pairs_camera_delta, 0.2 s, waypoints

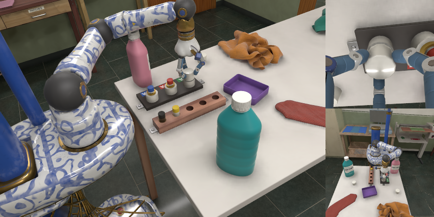R 101 -143 1055, 12 74 66, -98 -2 19, 37, tips 0 -25 146, 22 15 146, -25 13 147. Base. Camera 669, -11 -75 -65

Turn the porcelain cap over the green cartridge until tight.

position x=+0 y=-1 z=-1 rotation rx=-0.3 ry=-0.3 rz=+0.2 grip=-14 thumb thumb_x=+0 thumb_y=+9 thumb_z=-4 index index_x=-9 index_y=-8 index_z=-5 middle middle_x=+16 middle_y=-9 middle_z=-7 | base forward=+0 left=+0 turn_left=-0.1
